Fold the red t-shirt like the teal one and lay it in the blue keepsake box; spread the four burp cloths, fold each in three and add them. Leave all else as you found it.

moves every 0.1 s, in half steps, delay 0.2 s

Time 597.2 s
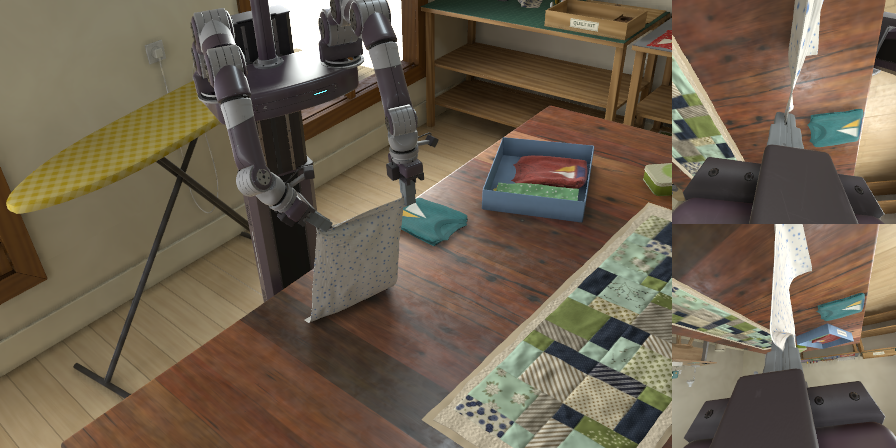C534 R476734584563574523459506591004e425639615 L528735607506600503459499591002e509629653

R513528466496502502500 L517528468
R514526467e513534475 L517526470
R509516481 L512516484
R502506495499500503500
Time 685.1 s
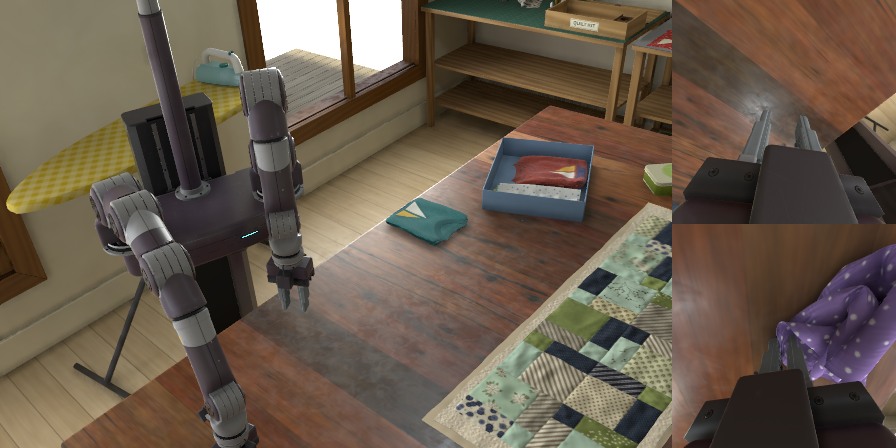C534 R425806461498600495449494414012e402693501 L455755540500600500404500527035e451633565

R495502498502500499495
hold
hold
hold
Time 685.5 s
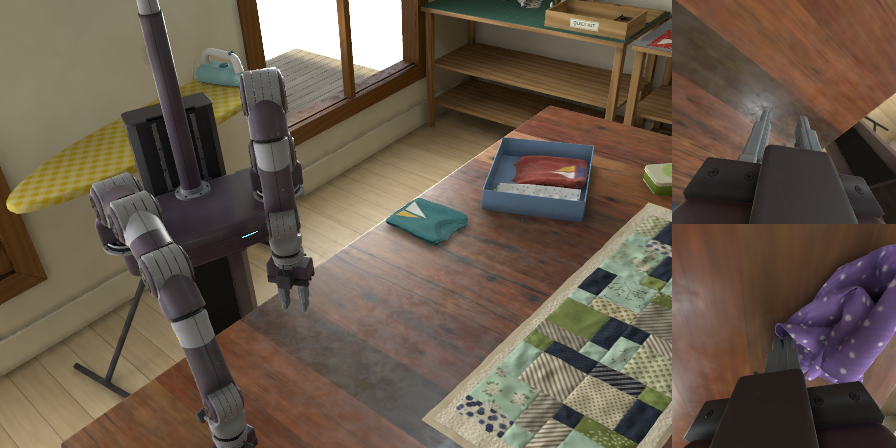C534 R424806461498600495449495414002e402694500 L455755540500600500404500527035e451633565

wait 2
R498478505503500501500 L493512494493498499500
R501454508505500498500 L485526487486496498500
R504440509507500497500 L483530486481496497500
R504438514507500497500 L482528488479496498500
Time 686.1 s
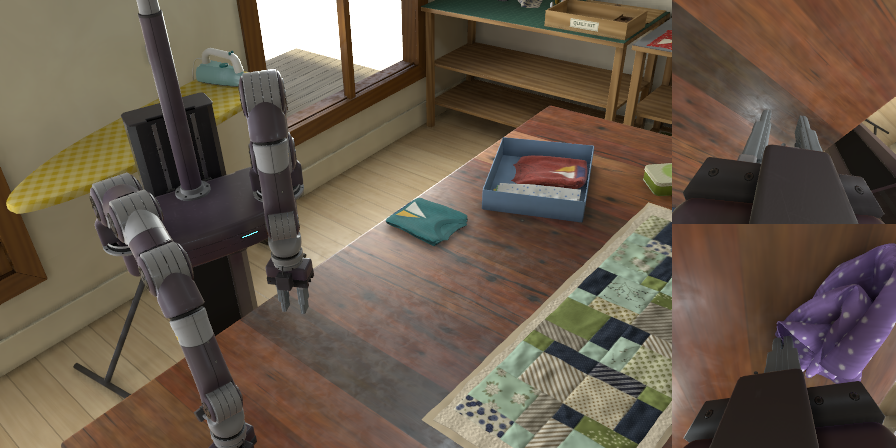C534 R424801461498600497449496414002e401689500 L454758539501600495403502526035e450635563

R505438515e498474501 L484526489480496500500e491522475
R506438517502502499500e500444511 L484524489480496500500e496512482
R506438519e503464503 L486522489478496501500e491524480
R509438520e504440514 L486522489478496499500e498516490
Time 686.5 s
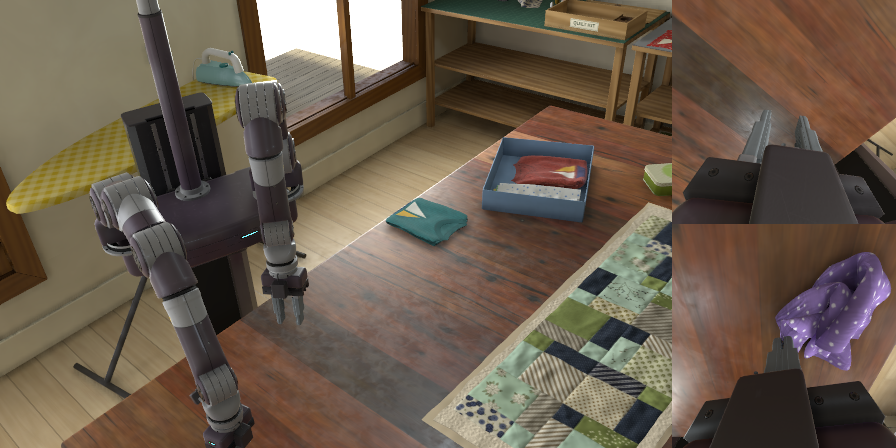C534 R425789464500600500449500414002e401678502 L451764536502598482403506522035e448639560

R510438522e506466504 L487522490478496501500e493530484
R510438522500502500500e503444516 L487520490478498501500e498518490
R508440523e501468508 L487522490478498501500e494538481
R508438523e496450521 L488522488477496504500
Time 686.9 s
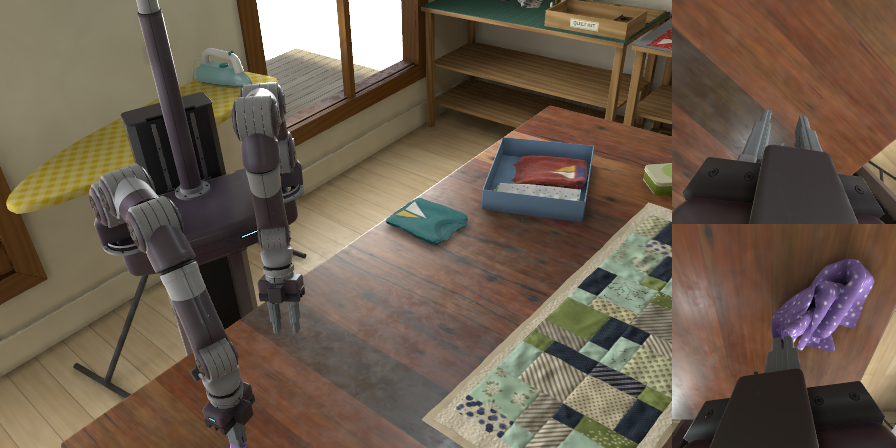C534 R427776467500600500448500415002e401666506 L448769533502594467402508519035e446646557

R509438525500502500500e497452523 L487526490477496504500
R510438522e498450525 L486526489479498503500
R509440525e497458523 L484528489480498505500
R511440524e497458523 L483528486478496505500
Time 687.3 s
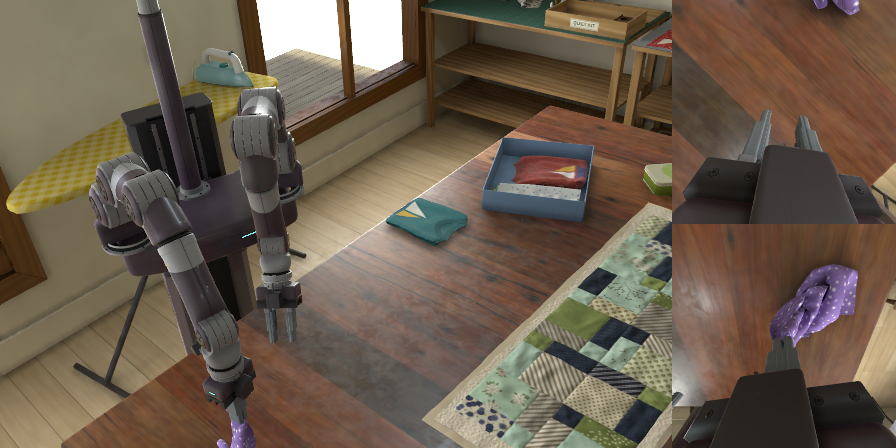C534 R429765471500600499447499415002e401658510 L446774530501589454402509515035e445652553

R511440524502502499500 L483530486479496507500
R511440524 L483530486479498507500
R511440526 L483530486479498507500
R510440528501502502500 L483532486479498507500
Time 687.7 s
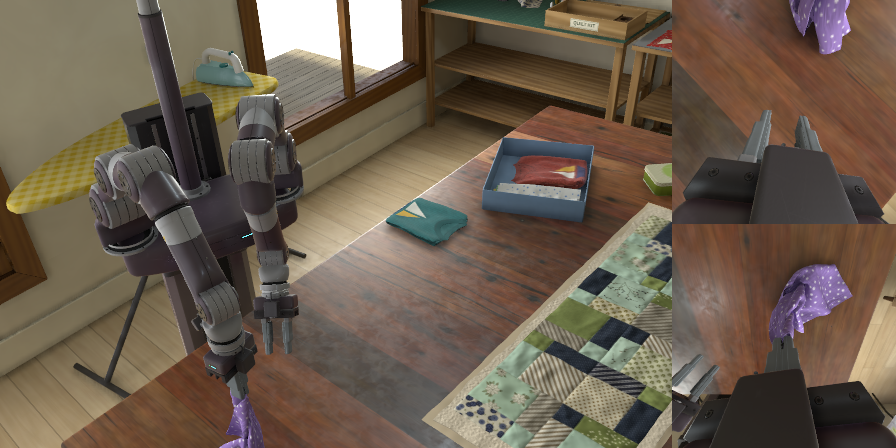C534 R432751476501600500446500416002e399646517 L442781526498580440401507512035e442667548

R510440528 L483534486480496509500
R511444526 L483532486482498508500
R507466516 L490520493489498505500
R501486508
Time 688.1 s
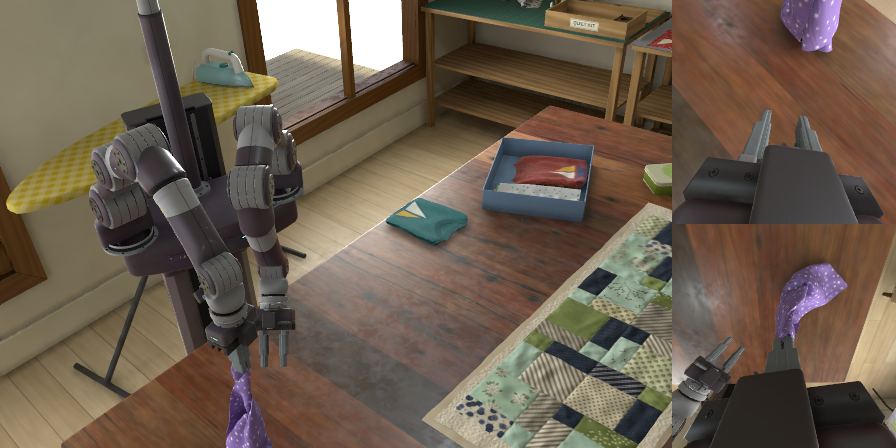C534 R434739481500600499446499416002e398638523 L438788523496571430400502509035e439681547

R499498503
R500498500500502500500 L498498501
hold
R499500503
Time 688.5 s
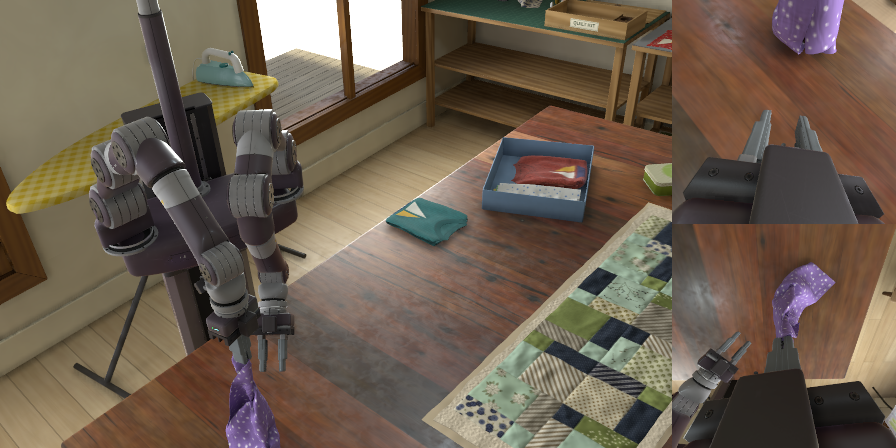C534 R434738482500600500445500416002e398638524 L438789522495570428400502508035e439683547

hold
R499498503
R499490503e499492498 L501492502e504492500
R499478503e499480498 L501480502e504480500
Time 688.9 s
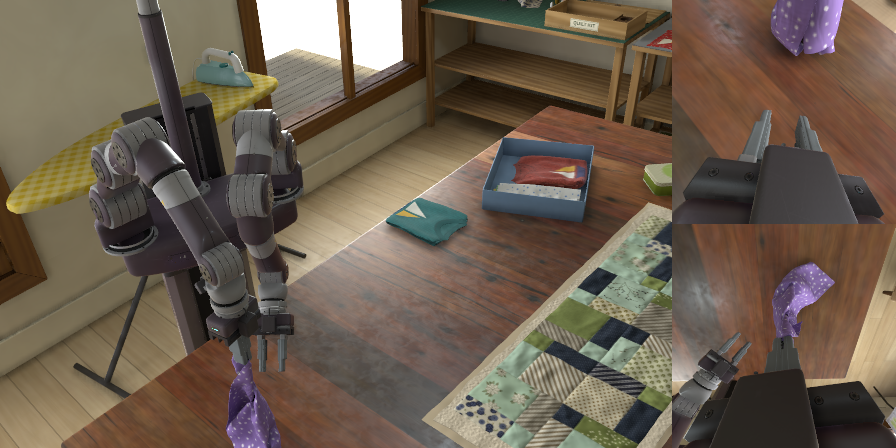C534 R434738482500600500445500417002e398638524 L438789522495570428400502508035e439683547

R499466503e499468498 L499466503e503468501
R499456503e500460500 L499454503e503456501
R499444503e498454501 L498444501e503446501
R501444502e498452501 L498446501e502448499
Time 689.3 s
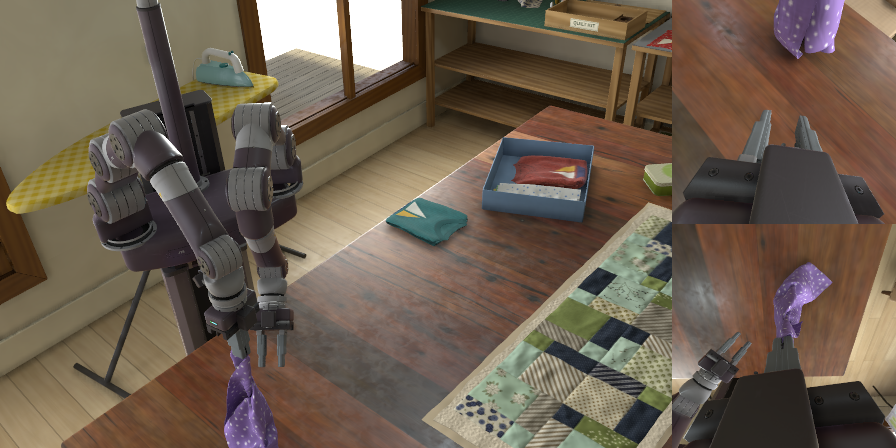C534 R434731482500600500445500417002e397631524 L438783523495570428400502508035e439676547

R501450502e500456500 L499452503e502454499
R501454502e499458498 L501454502e504456500
R499456503e499458498 L501456502e504456500
R499454503e499456498 L499456503e502456499
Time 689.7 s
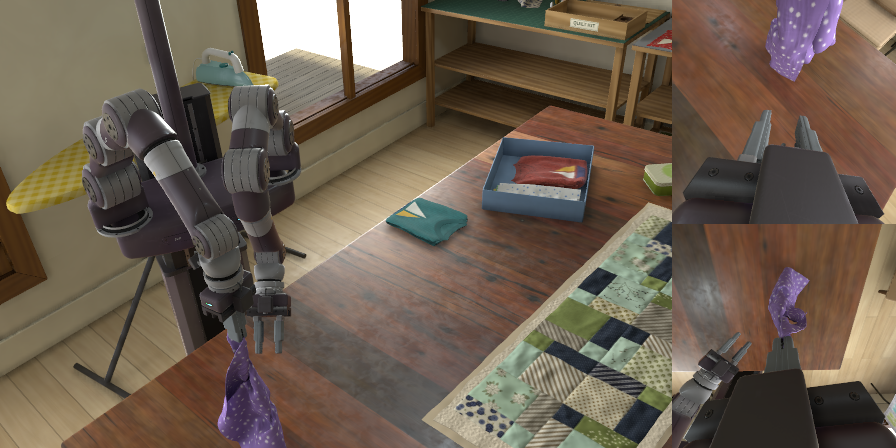C534 R434721482500600500445500417002e397622525 L438772522495570428400502508035e439665547

R499454503e499456498 L498456501e502458499
R499456503e501458497 L498456501e502458499
R499456503e501458497 L499454503e502456499
R499456503e501458497 L499454503e502456499
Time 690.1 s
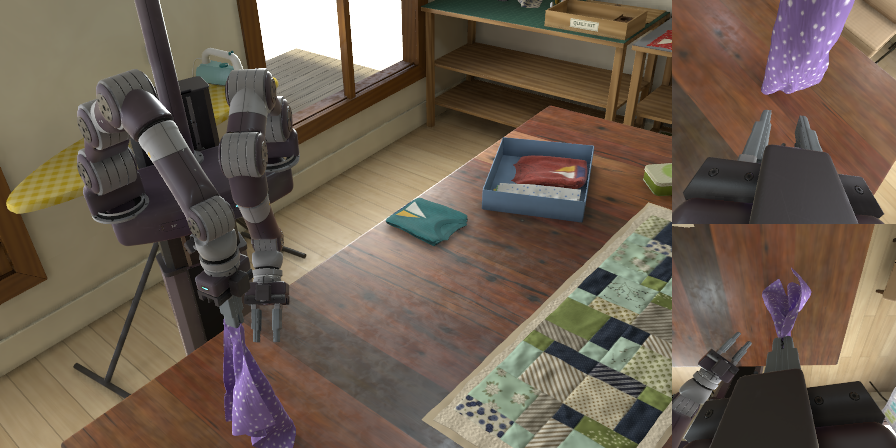C534 R434711482500600500445500417002e397612525 L438763522495570428400502508035e439656547

R499454503e499458498 L499454503e504456498
R499456503e499458498 L499458503e504460498
R501458502e501460497 L499460503e504462498
R501466502e504464494 L499468503e504470498
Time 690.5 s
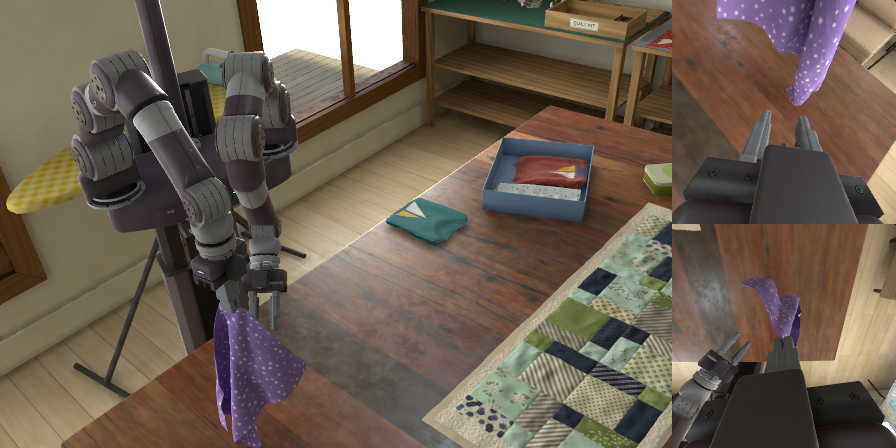C534 R434702482500600500445500417002e397603525 L438753522495570428400502508035e439647547

R499478503e502474495 L500478500e504480498
hold
L499496503
hold
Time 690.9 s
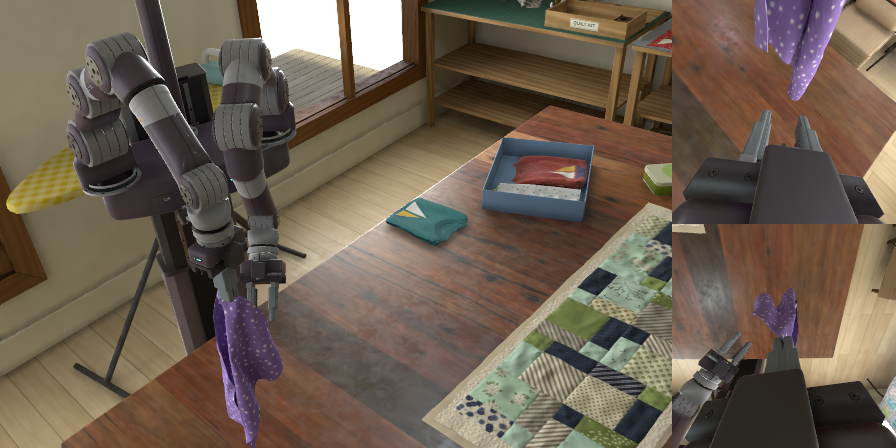C534 R434698482500600500445500417002e398598524 L438749522495570428400502508035e439643547

hold
R499496503
hold
hold
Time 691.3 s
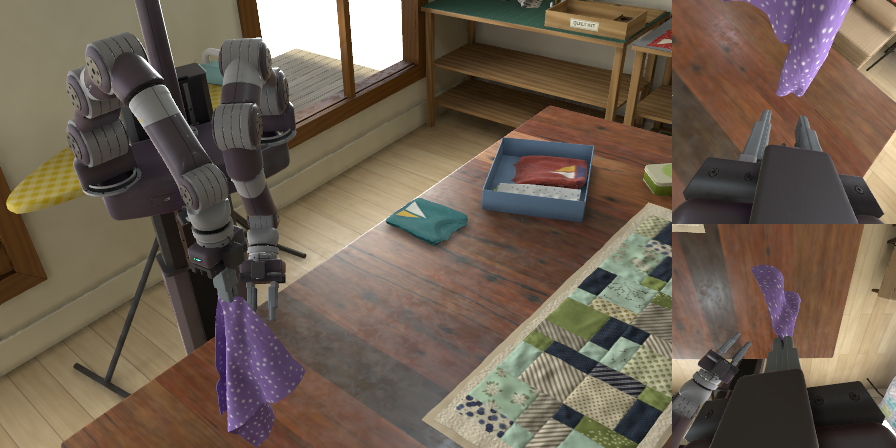C534 R434698482500600500445500417002e398598524 L438749522495570428400502508035e439643547

hold
hold
hold
hold
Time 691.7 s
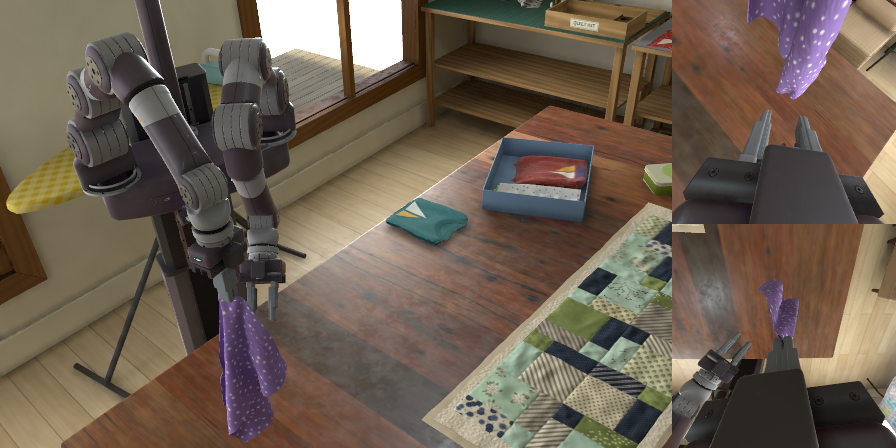C534 R434698482500600500445500417002e398598524 L438749522495570428400502508035e439643547

hold
hold
hold
hold
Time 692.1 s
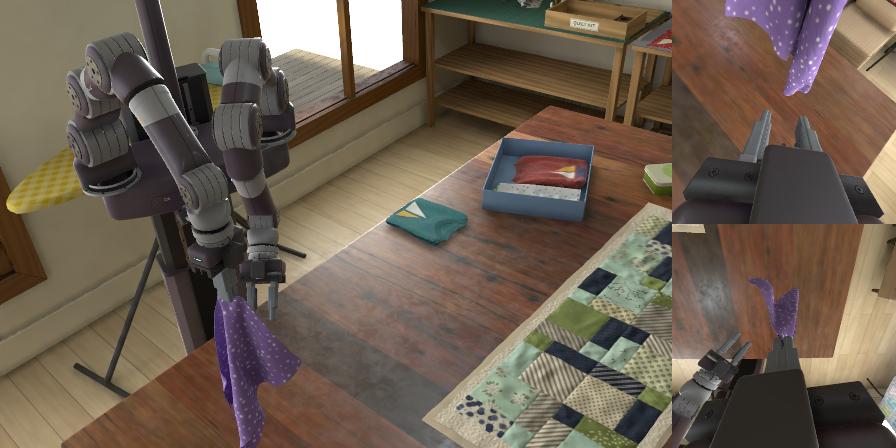C534 R434698482500600500445500417002e398598524 L438749522495570428400502508035e439643547

hold
hold
hold
hold
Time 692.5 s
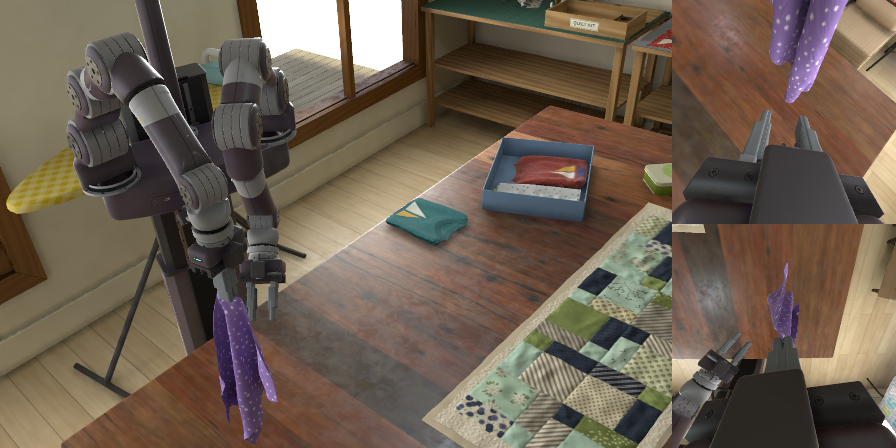C534 R434698482500600500445500417002e398598524 L438749522495570428400502508035e439642547

hold
hold
hold
hold
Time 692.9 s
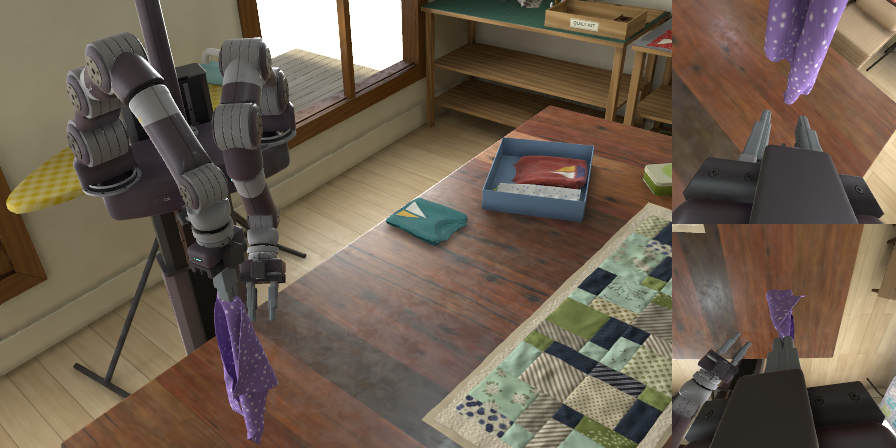C534 R434698482500600500445500417002e398598524 L438749522495570428400502508035e439642547

hold
hold
hold
hold
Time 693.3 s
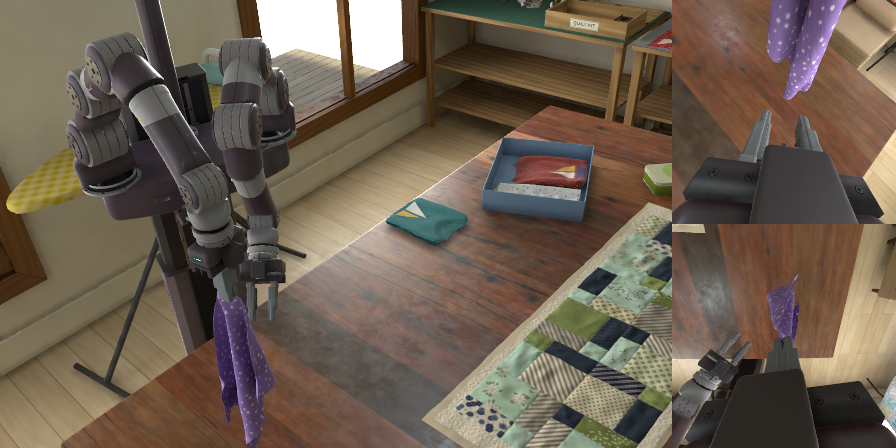C534 R434698482500600500445500417002e398598524 L438749522495570428400502508035e439642547

hold
hold
hold
hold
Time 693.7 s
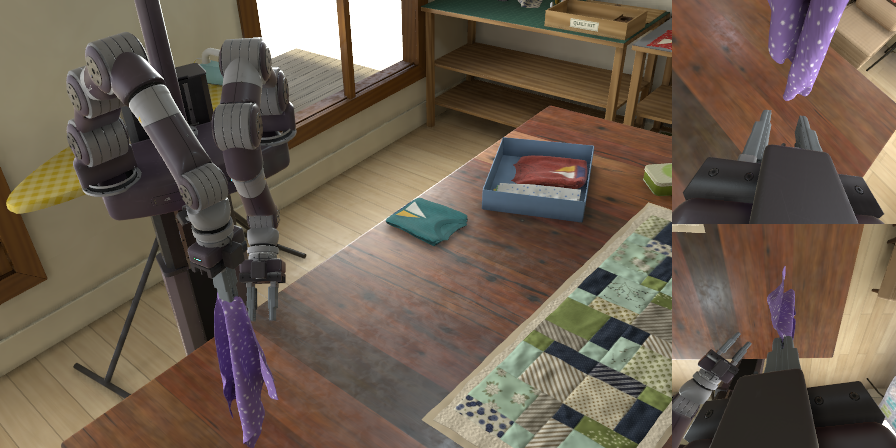C534 R434698482500600500445500417002e398598524 L438749522495570428400502508035e439642547

hold
hold
hold
hold
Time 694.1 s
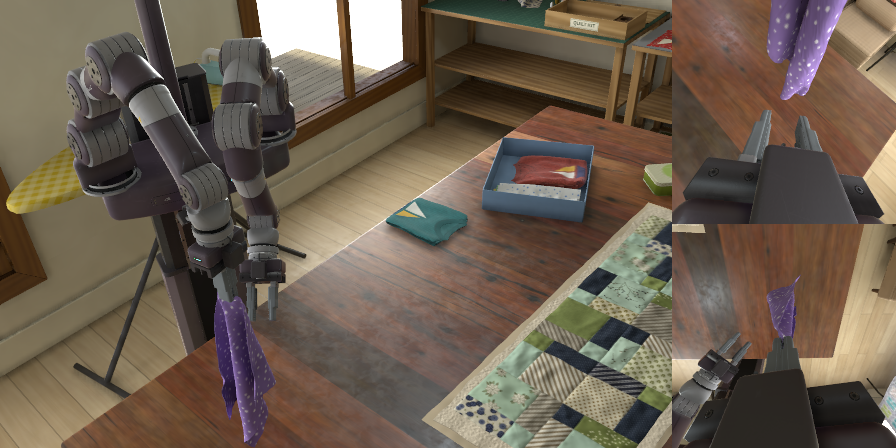C534 R434698482500600500445500417002e398598524 L438749522495570428400502508035e439642547

hold
hold
hold
hold
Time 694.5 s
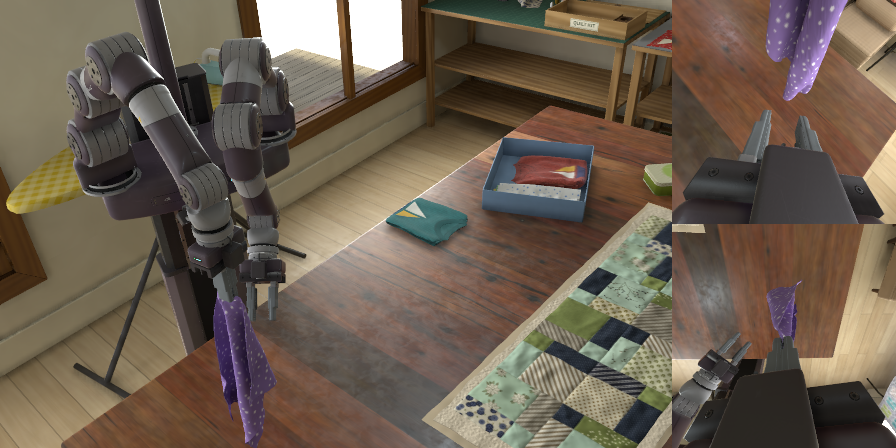C534 R434698482500600500445500417002e398598524 L438749522495570428400502508035e439642547

hold
hold
hold
B499501500
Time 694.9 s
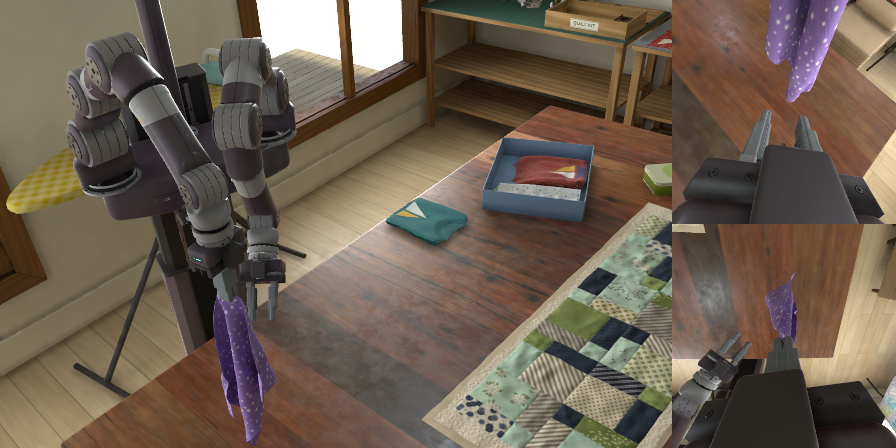C534 R434698482500600500445500417002e398598524 L438749522495570428400502508035e439642547

B496505500
B490510500
B484517500
B478524500
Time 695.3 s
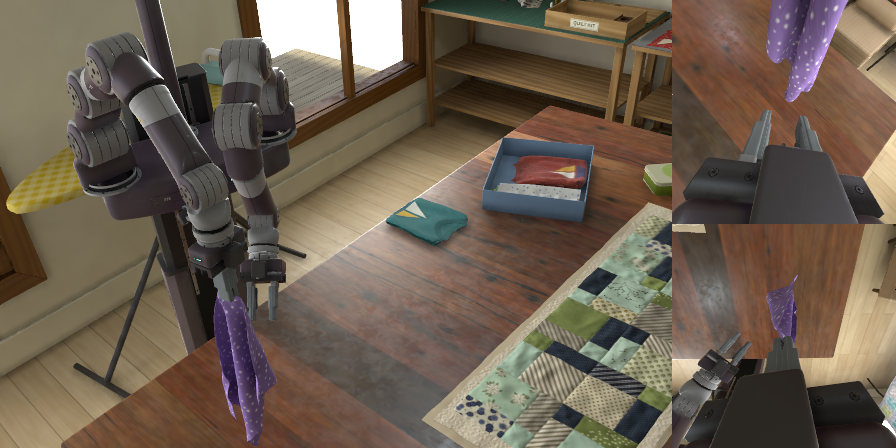C534 R435698484500600500445500417002e398597527 L438749524495570429400502508035e440642549

B473530500
B467535501
B463539501
B459544501
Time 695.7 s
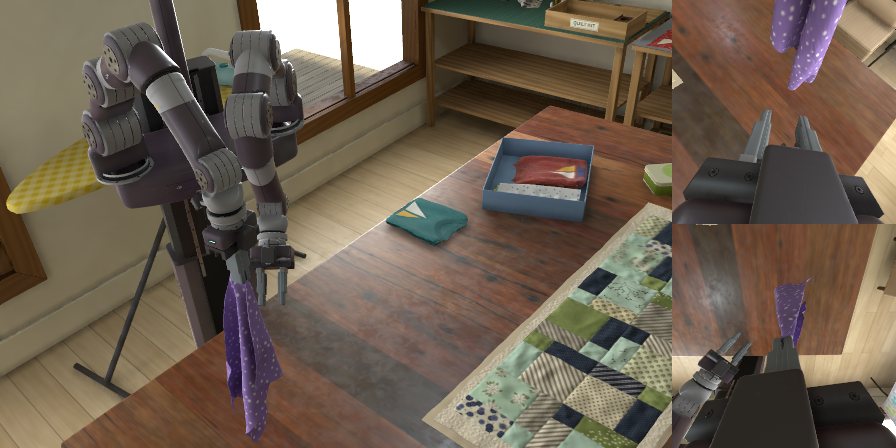C534 R441698500500600500445500416002e404597542 L444749540495570428400502508035e445643565

B456547500
B454550500
B452552500
B451553501
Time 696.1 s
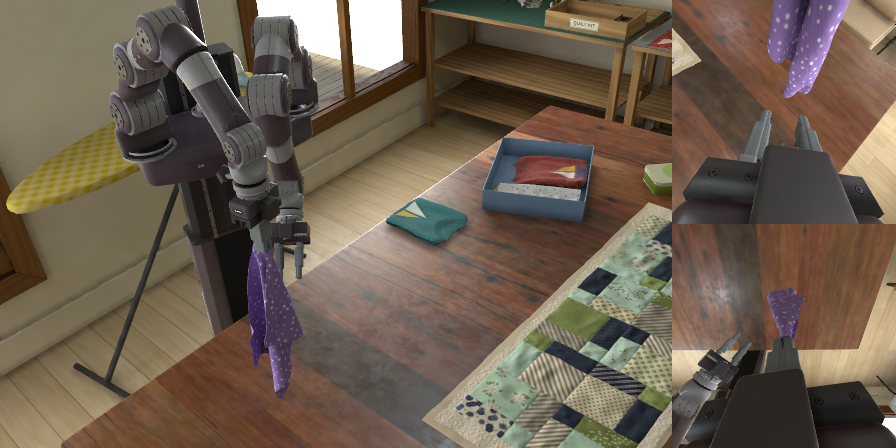C534 R449698524500600500445500416002e413597567 L453749565496570428400502508035e454642590

B450554501
B451553501
B452552500
B454550500
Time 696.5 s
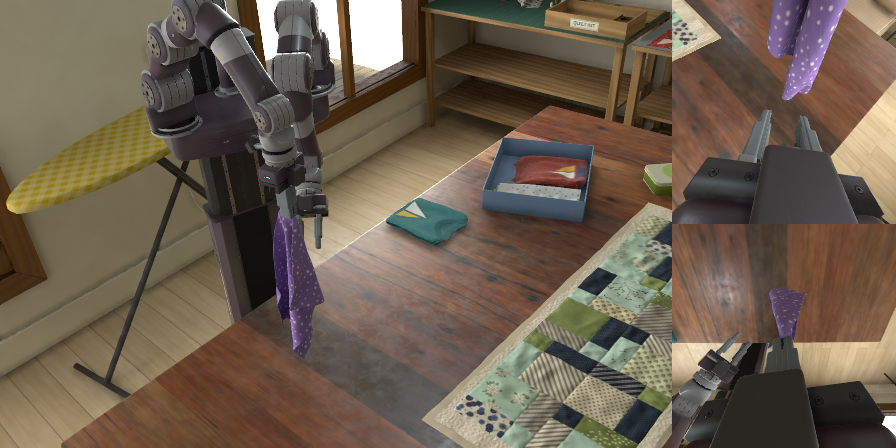C534 R461698554500600500445500416002e424598595 L464749594496570428400502508035e465642618

B457547501
B460543501
B464538500
B468534500
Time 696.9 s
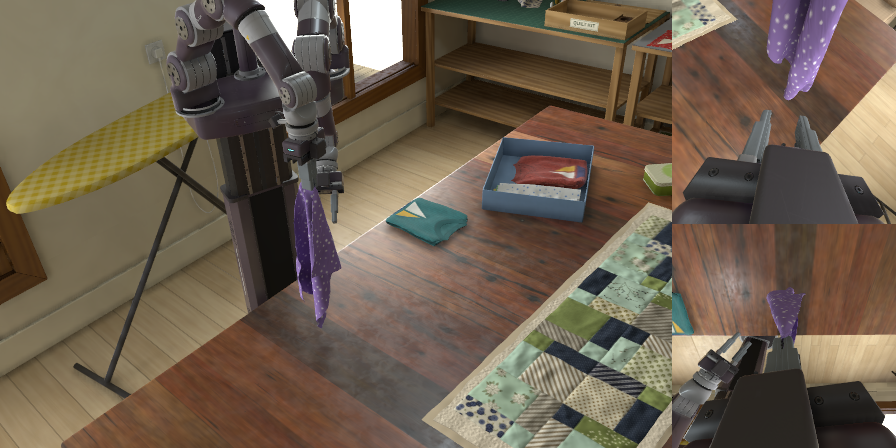C534 R470697580499600500445499416002e433598621 L474749620496569428400502508035e474642644

B473528501
B479523501
B485517500
B491510500
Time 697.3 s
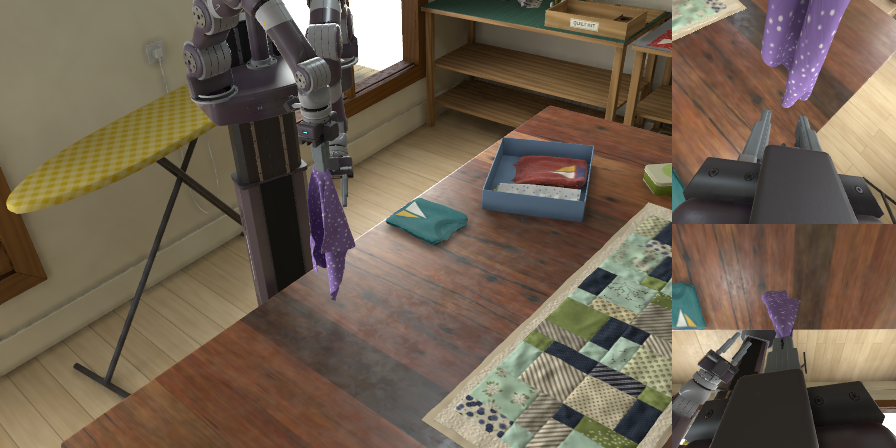C534 R476697596499600499446499416002e439598637 L479749636496569428400502507035e480642660

hold
hold
hold
hold
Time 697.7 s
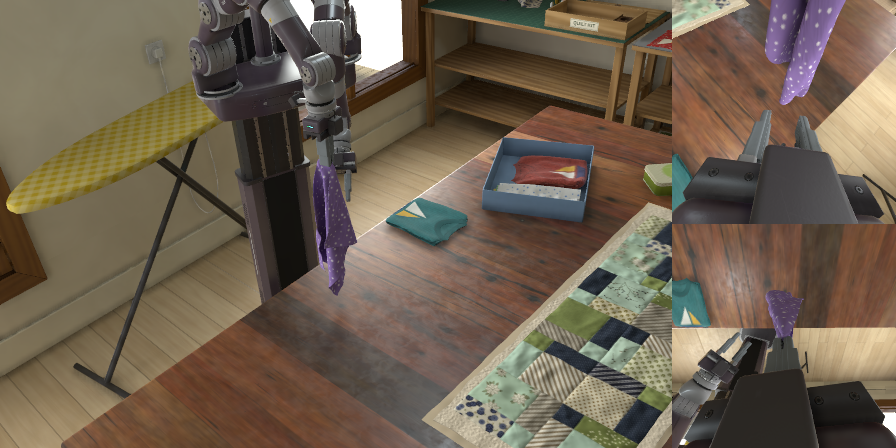C534 R477698599499600500446499416002e440598640 L480749639496570428400502507035e481642663

hold
hold
hold
hold
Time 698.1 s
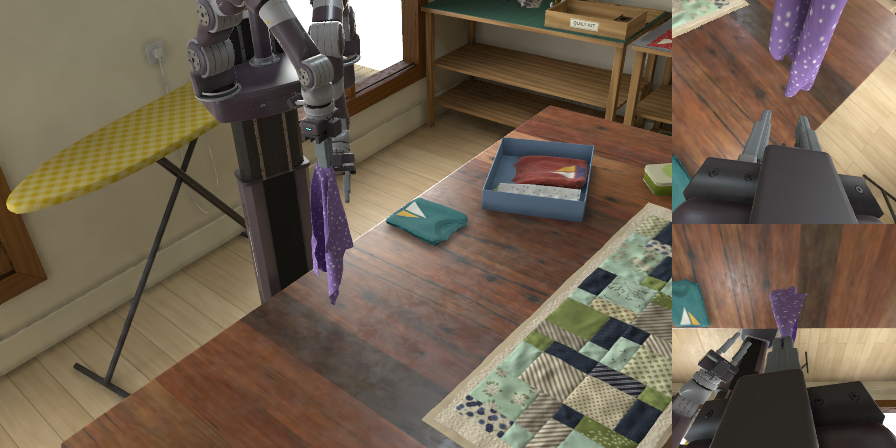C534 R477698598500600500446500416002e440597640 L480749639496570428400502507035e481642663

hold
hold
hold
hold
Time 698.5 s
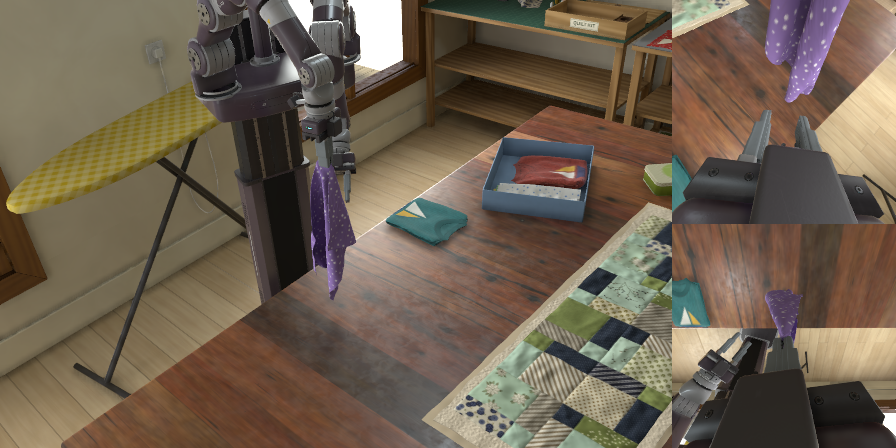C534 R477698598500600500446500416002e440598640 L480749639496570428400502507035e481642663

hold
hold
hold
hold
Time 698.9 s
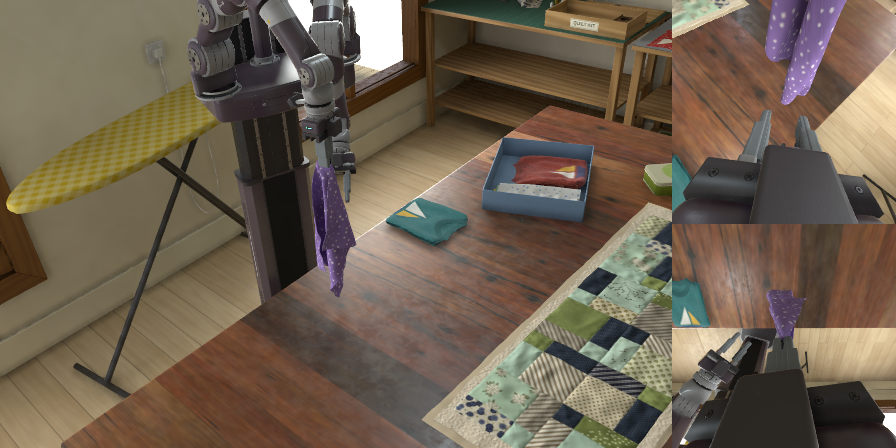C534 R477698599500600500446500416002e440598640 L480749639496570428400502507035e481642663

hold
hold
hold
hold
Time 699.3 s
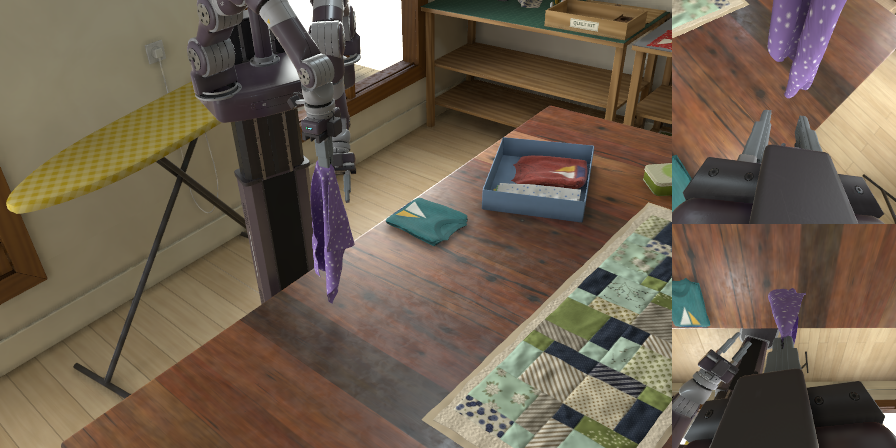C534 R477698598500600500446500416002e440598640 L480749639496570428400502507035e481642663

hold
hold
hold
hold
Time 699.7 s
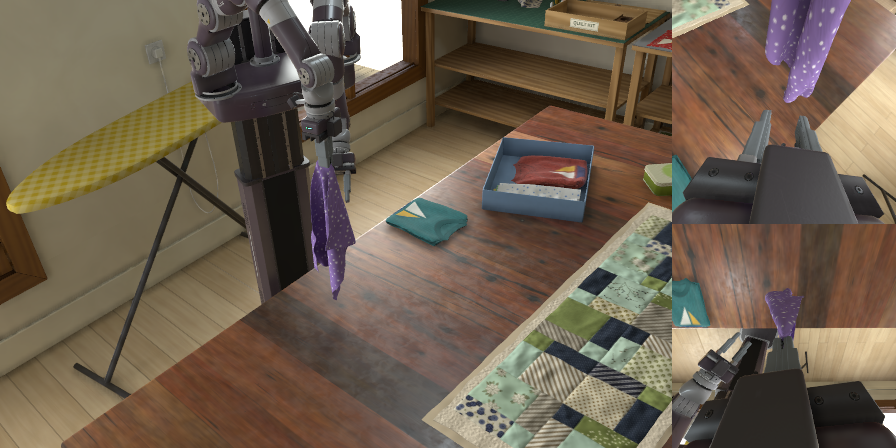C534 R477698599500600500446500416002e440598640 L480749639496570428400502507035e481642663

hold
hold
hold
hold
